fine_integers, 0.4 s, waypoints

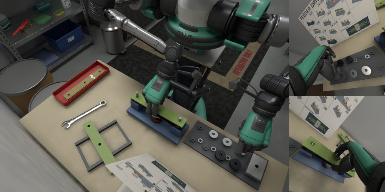R 446 77 947, -1 -2 -100, 100 0 -1, 35, tips 14 20 124, 23 70 125, 6 70 126, -10 43 56, -22 42 51. L 407 376 952, -1 0 -100, -98 -19 1, 24, tips 17 -20 106, 16 -74 107, 6 -43 74, -10 -40 66, -21 -39 60. Base. Camera 772 282 1542, -46 -38 -80, -60 80 -3
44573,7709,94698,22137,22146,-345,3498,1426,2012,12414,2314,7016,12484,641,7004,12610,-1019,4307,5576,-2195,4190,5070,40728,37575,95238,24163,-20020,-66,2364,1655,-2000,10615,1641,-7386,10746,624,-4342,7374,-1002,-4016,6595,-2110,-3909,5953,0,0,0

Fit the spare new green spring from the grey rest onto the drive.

44591,7695,93664,22180,22202,-258,2117,1604,3711,12056,2239,6263,12319,603,6086,12335,-1032,4335,5563,-2111,4092,5163,40712,37556,95259,24164,-20021,-67,2385,1649,-2009,10607,1619,-7385,10788,625,-4353,7356,-1008,-4011,6569,-2081,-3914,5965,-17,-3,1
